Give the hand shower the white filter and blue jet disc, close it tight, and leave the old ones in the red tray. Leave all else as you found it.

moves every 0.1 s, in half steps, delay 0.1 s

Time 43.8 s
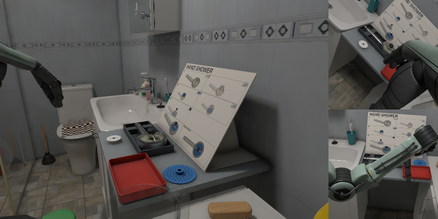C516 R412529380500600500580500560115t519487648i527625649m505626650r484626645e340511415

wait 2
Ri501500500m501500500r500488501
Ri502500500m502500500r500451492
Ri503500500m502500500r502431465
Rm502500500r503443438
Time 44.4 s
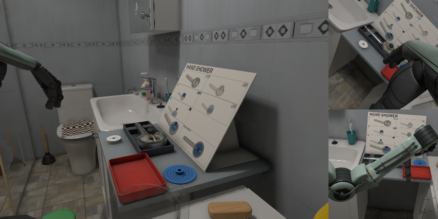C516 R412529380500600500580500560115t519487648i529625649m507626650r483589642e340511415

Rr504475447
hold
Rr500500492
Ri500499500
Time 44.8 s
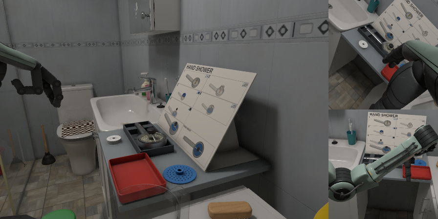C516 R412528380500600500580500560115t519487647i530625649m508626650r487548581e340511415

R516502508t500504501i500494501m500496500
R544504523500504500500t500507501i500491501m500493500
R571506536500506500500t500509501i500489500m500490500
R587508545500506500500t500510500i500490500m500490500
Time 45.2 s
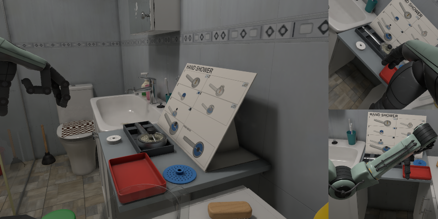C516 R418529384500600500581500559107t520493649i530616650m508620650r487548580e342511416

R593508549499506498500t500510500i500490500m500490500
R594510551499508498500t500510500i500490500m500490500
R596510550499508498500t500510500i500490500m500489500
R595514548499506498500t500511500i500490500m500489500
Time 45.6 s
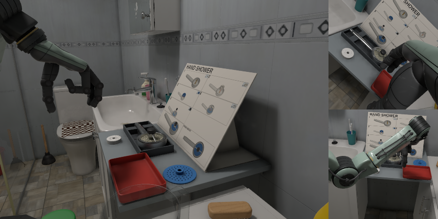C516 R439531394499600500584500555080t520505649i530603650m508607650r487548580e352507420

R595518548499506498500t500511500i500490500m500489500
R593520549499506498500t500510500i500489500m500489500
R593522549499506496500t500510500i500489500m500489500
R590524548499506496500t500509500i500495500m500490500
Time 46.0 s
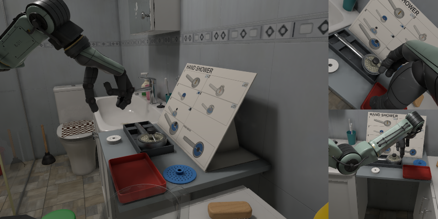C516 R459536405498600501586501551053t520519649i530589650m508592650r487548580e363500425

R582524542t500509500i500495500m500495500
R571520536499504496500t500503500m500496500
R557516529t500503500
R543510521t500503499i500497499m500497499
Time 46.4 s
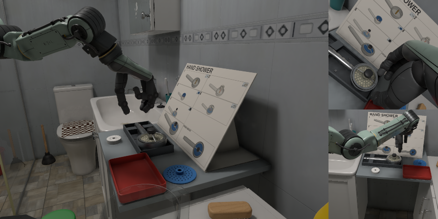C516 R476541414499600500587501549037t520527649i530583650m508584650r487548580e374490429

R527504513499502496500t500510498i500495499m500495499r500500497
R510502504t500501500i501500500m500499500r499500500
Ri500502501m500501501r500500501
hold
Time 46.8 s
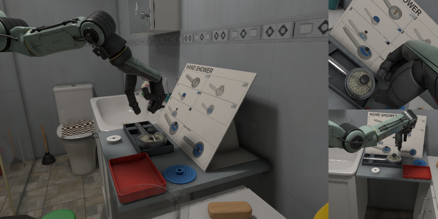C516 R481542416500600499588501548029t520532648i531580650m508581649r486548579e378485430

hold
Rm500501500
R501500504 B500500499
B500500497
R500498504 B500500496
